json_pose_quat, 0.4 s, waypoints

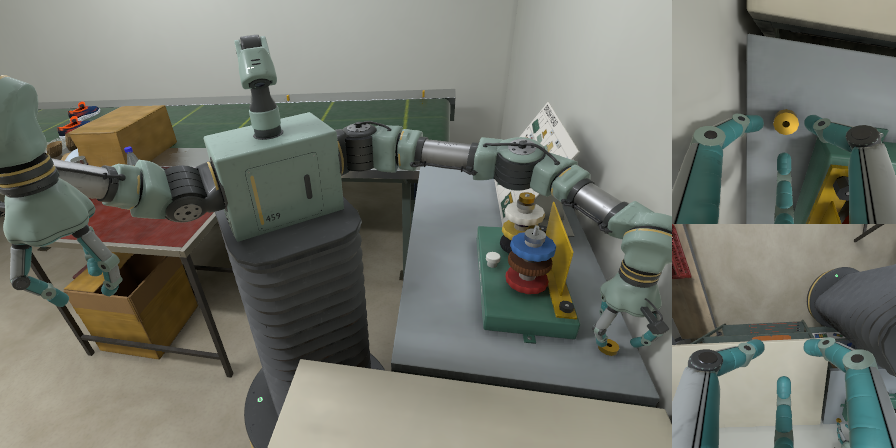R 379 -357 404, 0 0 -100, -34 94 0, 52, tips 0 -34 146, 30 17 146, -29 17 146. L 588 503 51, 0 0 -100, 1 -100 0, 54, tips 0 35 146, 30 -18 147, -30 -17 147. Base. Camera 912 -183 736, -79 29 -54, 40 91 -10
{"right": {"position": [0.379, -0.357, 0.404], "rotation": [0.001, 0.174, -0.985, 0.000], "gripper": 0.052, "thumb": [0.000, -0.034, 0.146], "index": [0.030, 0.017, 0.146], "middle": [-0.029, 0.017, 0.146]}, "left": {"position": [0.588, 0.503, 0.051], "rotation": [0.002, -1.000, -0.007, 0.000], "gripper": 0.054, "thumb": [0.000, 0.035, 0.146], "index": [0.030, -0.018, 0.147], "middle": [-0.030, -0.017, 0.147]}, "base": [0.000, 0.000, 0.000]}

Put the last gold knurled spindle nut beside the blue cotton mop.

{"right": {"rotation": [0.001, 0.179, -0.984, 0.001], "gripper": 0.051, "thumb": [0.000, -0.032, 0.147], "index": [0.029, 0.016, 0.146]}, "left": {"position": [0.587, 0.499, 0.033], "gripper": 0.053}, "base": [0.000, 0.000, -0.001]}
